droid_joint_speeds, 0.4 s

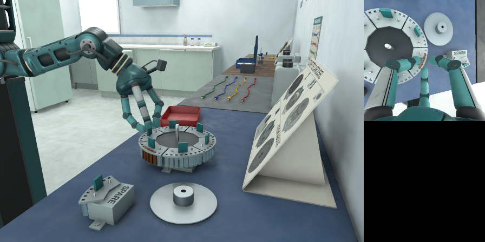R joints -20 -12 119 13 -59 119, 433 95 125, 49 -21 -85, -39 -92 0, 21, tips 0 -19 153, 16 9 152, -16 9 152. Torso joints 835. Camera 797 -429 350, -43 84 -33, 89 46 0

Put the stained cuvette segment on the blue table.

[0.00, -0.01, -0.29, 0.03, 0.26, -0.08, 0.85, 0.000, 0.004, 0.000, -0.003, -0.002, 0.000, 0.003, -0.002, 0.000, 0.000]
